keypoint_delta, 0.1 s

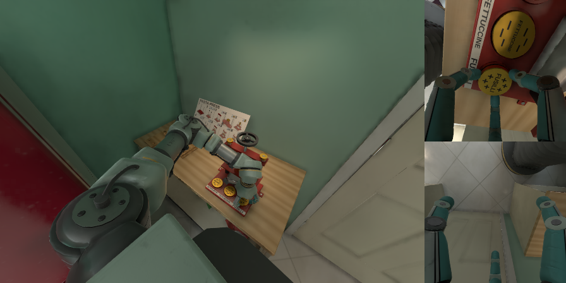R 466 402 -14, 0 100 0, -42 0 91, 142, tips 0 -82 147, 71 41 147, -71 41 147. L 147 648 349, 3 100 5, -18 -4 98, 53, tips 0 34 146, 30 -17 146, -29 -17 146. Base. Head 44 39. Camera 684, 0 64 77, 100 0 0

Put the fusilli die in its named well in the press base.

R500500500 L500503499502501487497500515t500484495i478512492m520512492 B500500500
